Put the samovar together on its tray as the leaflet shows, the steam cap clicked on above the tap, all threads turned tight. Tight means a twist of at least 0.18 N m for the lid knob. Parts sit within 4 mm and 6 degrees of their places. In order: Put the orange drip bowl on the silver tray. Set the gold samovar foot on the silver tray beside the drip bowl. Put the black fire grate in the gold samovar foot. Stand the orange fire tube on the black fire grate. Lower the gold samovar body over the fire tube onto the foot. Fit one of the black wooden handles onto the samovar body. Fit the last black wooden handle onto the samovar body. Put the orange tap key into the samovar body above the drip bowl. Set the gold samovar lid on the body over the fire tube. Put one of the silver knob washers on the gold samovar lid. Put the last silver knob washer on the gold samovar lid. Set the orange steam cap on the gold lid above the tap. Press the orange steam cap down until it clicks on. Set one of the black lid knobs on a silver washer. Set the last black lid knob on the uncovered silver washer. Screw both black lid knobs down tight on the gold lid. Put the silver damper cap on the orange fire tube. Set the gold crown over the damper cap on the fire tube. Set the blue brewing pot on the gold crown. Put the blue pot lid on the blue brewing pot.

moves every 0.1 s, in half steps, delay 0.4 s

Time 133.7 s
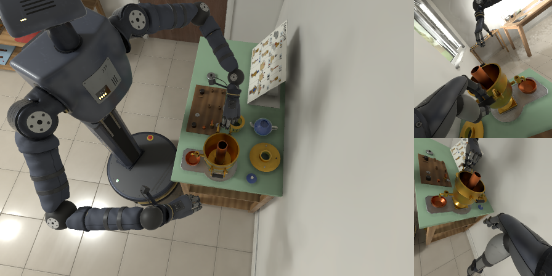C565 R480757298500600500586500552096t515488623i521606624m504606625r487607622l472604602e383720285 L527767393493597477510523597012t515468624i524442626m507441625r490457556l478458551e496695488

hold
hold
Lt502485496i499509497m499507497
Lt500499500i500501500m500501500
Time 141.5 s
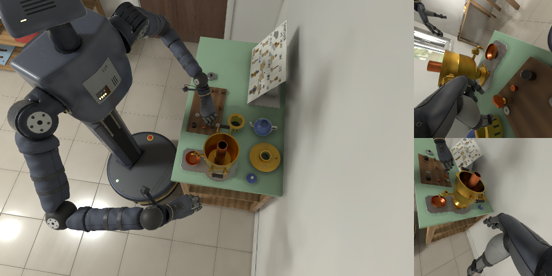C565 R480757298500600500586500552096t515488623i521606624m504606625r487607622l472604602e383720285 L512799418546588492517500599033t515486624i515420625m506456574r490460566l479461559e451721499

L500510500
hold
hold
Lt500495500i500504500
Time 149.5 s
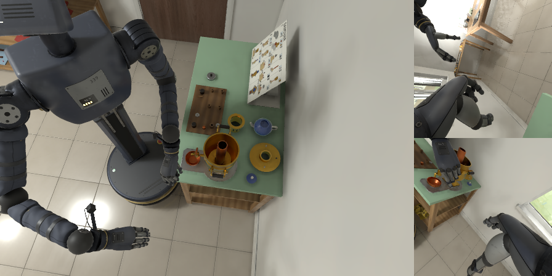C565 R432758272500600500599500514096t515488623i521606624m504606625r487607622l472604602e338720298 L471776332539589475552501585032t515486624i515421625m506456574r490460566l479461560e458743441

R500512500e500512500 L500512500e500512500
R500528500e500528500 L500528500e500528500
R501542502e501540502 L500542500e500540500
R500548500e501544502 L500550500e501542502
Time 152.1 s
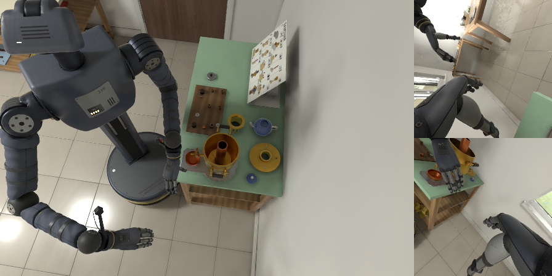C565 R433772272500600500599500515096t515488623i521606624m504606625r487607622l472604602e338735298 L471791332539589475552502585096t515512623i521395624m504394625r488395622l472396603e459758441

Le578472495
Le575470492
Le556476492
hold
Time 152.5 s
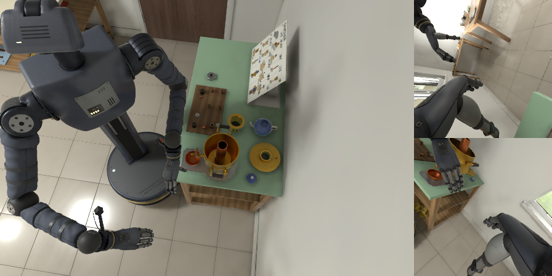C565 R433772272500600500599500515096t515488623i521606624m504606625r487607622l472604602e338735298 L471791332539589475552501585096t515512623i521396625m504394625r487393622l472396602e470755442

hold
hold
hold
hold
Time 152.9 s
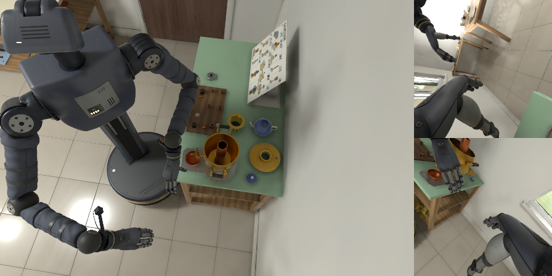C565 R433773272500600500599500515096t515488623i521606624m504606625r487607622l472604602e338735298 L471791332539589475552501585096t515512623i521396625m504394625r487393622l472396602e485749441

hold
hold
hold
hold
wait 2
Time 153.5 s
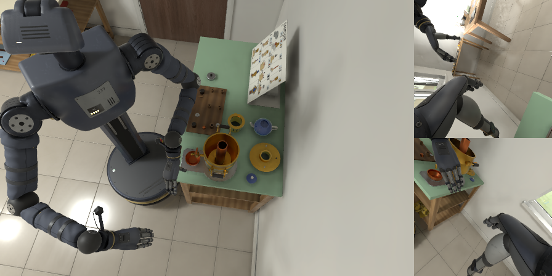C565 R433772272500600500599500515096t515488623i521606624m504606625r487607622l472604602e338735298 L471791332539589475552502585096t515512623i521396625m504394625r487393622l472396602e486749441

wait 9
R531492517500492500500 L520472517501490504500t500495501i500502500m500503500r500502500l500501501
R562482535500484500500 L541442535502478506500t500491501i500510500m500511500r500510500l500507504
R587472547500480500500 L556424549502470508500i500511500m500513500r500512500l500508504
R597468552500478500500 L564416555503466510500t499493500m500506500r500511500l500508504
R600468556500476500500 L567410556503464510500t499494500m500505500r500504500l500503501
R598468554500476500500 L567412556503464510500t500493501i500501501r500502500l500502501
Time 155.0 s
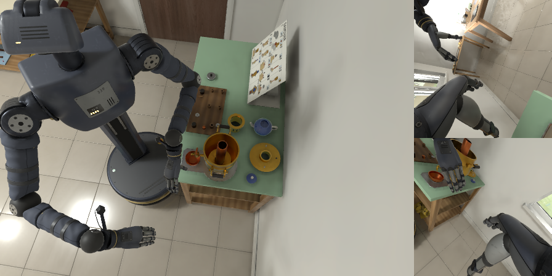C565 R439771275500600500598500520096t515488623i521606624m504606625r487607622l472604602e344735297 L475785336538590478545502589094t516508624i521400626m504397625r488396622l472397603e488747444

R598468554500476500500 L573418556503464510500t500498500i500500501
R597468552499478498500 L584426557503462510500l500501501
R583472547499480498500 L594440556502460512500
R564480536500484500500 L603454552502460512500i500500499e521452539
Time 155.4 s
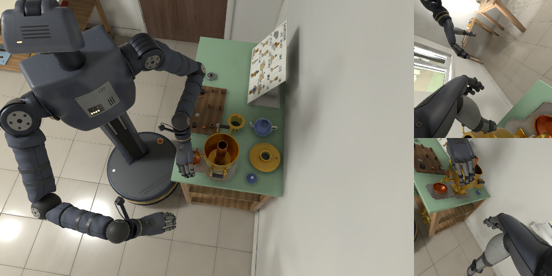C565 R458765286500600500594500535096t515488623i521606624m504606625r487607622l472604602e360735295 L487768347536592488524503597078t515500624i521408625m504406625r488406622l472405607e492742450

R534488520 L608470549501462510500e509462535
L613484543499464509500e501474529
R497500499499500498500 L616500538499464509500
L617514535499462509500
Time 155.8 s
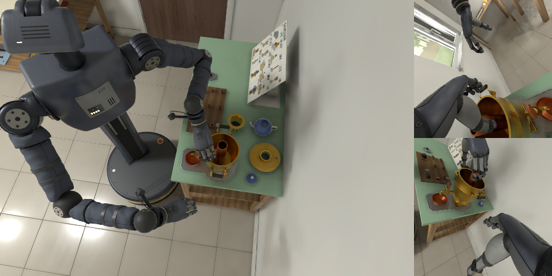C565 R479758297500600500586500551096t515488623i521606624m504606625r487607622l472604602e384729296 L509753361529596500492502600076t515499624i521408626m504408625r488407622l473407608e500728461

L617532531497460509500
L613550524494460508500
L602570515494462508500
L590584506494462506500
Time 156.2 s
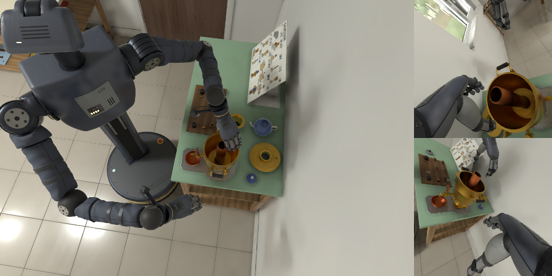C565 R480758298500600500586500552096t515488623i521606624m504606625r487607622l472604602e386728297 L530752369521598506468501595076t515499624i521408625m504408625r488407622l473407608e500725465

L582594499494462506500
L577600496494464506500
L574602495493466504500
L572602493493466504500
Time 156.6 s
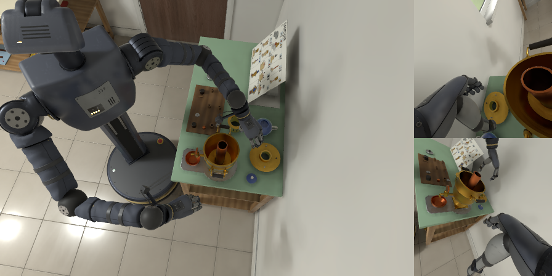C565 R480758298500600500586500551096t515488623i521606624m504606625r487607622l472604602e386728297 L556766374511599506439502579076t515499624i521408625m504408625r488407622l473407608e499731460

L572602493493466504500
L567600493493468504500
L548588493497476503500
L525568494498486501500
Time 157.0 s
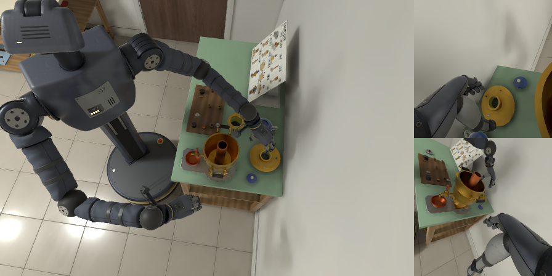C565 R480758298500600500586500551096t515488623i521606624m504606625r487607622l472604602e386728297 L570785373504600504422501562076t515499624i521408625m504408625r488407622l473407608e498737450

L509540495
L501516497
hold
L499500498
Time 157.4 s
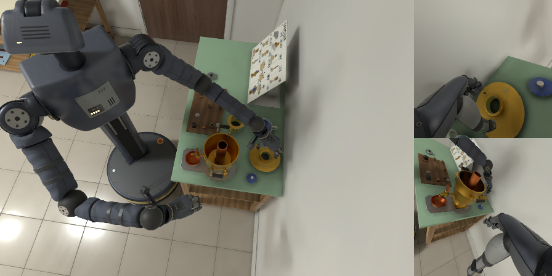C565 R480758298500600500586500551096t515488623i521606624m504606625r487607622l472604602e386728297 L583807372499600500410499544076t515499624i521408625m504408625r488407622l473407608e499742431

hold
hold
hold
hold
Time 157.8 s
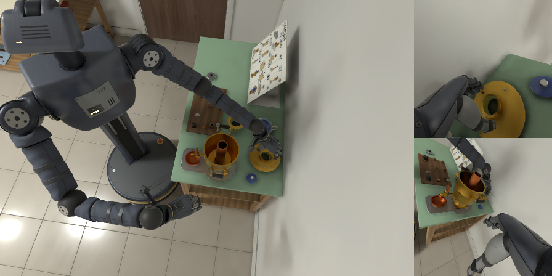C565 R480758298500600500586500551096t515488623i521606624m504606625r487607622l472604602e386728297 L583809372500600500410500544076t515499624i521408625m504408625r488407622l473407608e499743430

hold
L499500498
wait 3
L500498500e506494504
Le518482515
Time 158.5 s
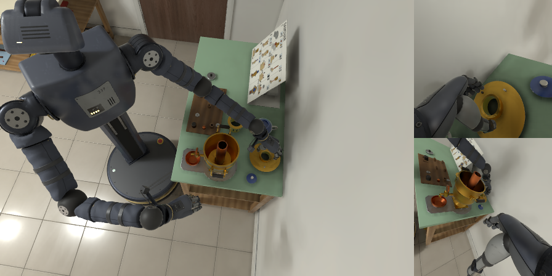C565 R480758298500600500586500551096t515488623i521606624m504606625r487607622l472604602e386728297 L583809372500600500410500544076t515499624i521408625m504408625r488407622l473407608e499743430

Le526472523
Le529470524
L500500500e530470520
Le528468516
